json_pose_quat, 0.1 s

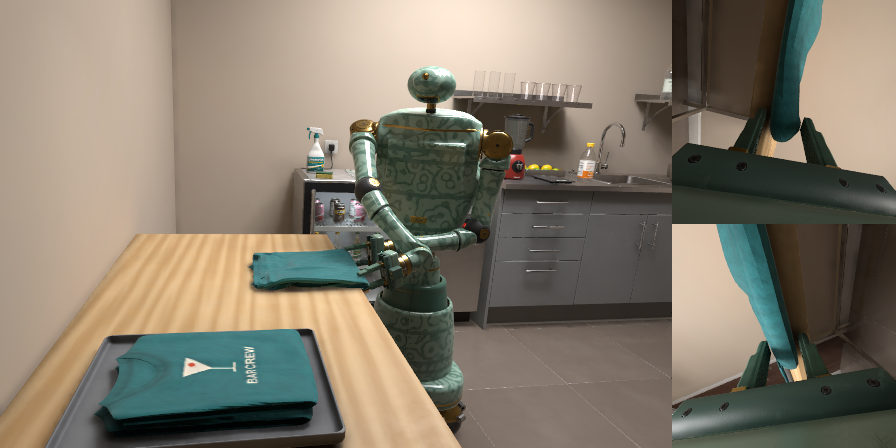R 575 -105 12, 66 -71 -25, -11 23 -97, 37. L 387 -195 21, 56 -82 -13, 6 -12 99, 46. Base. Camera 1944 171 523, -94 -25 -24, -27 96 5
{"right": {"position": [0.575, -0.105, 0.012], "rotation": [0.246, -0.258, 0.746, -0.562], "gripper": 0.037}, "left": {"position": [0.387, -0.195, 0.021], "rotation": [0.627, 0.722, 0.212, 0.201], "gripper": 0.046}, "base": [0.000, 0.000, 0.000]}

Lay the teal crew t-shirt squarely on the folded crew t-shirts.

{"right": {"position": [0.575, -0.105, 0.011], "rotation": [0.247, -0.258, 0.746, -0.562], "gripper": 0.032}, "left": {"position": [0.387, -0.195, 0.019], "gripper": 0.038}}
